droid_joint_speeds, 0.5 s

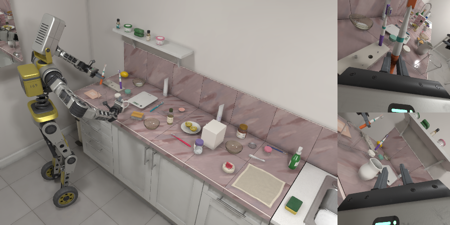R joints 39 86 -75 100 31 47 153, 442 -309 171, 64 76 0, 32 -28 90, 34. L joints 75 61 -104 105 -142 -5 48, 513 139 124, 58 -74 -34, -72 -66 20, 16. Torso joints 471. Base. Camera -340 -1919 1325, 50 65 -57, 82 -57 8

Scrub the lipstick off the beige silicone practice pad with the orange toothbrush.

[0.00, 0.00, 0.00, 0.00, 0.00, 0.00, 0.00, 0.69, -0.29, -0.19, 0.17, -0.52, -0.14, -0.67, -0.36, 1.00, 0.000, 0.000, 0.000, 0.000]
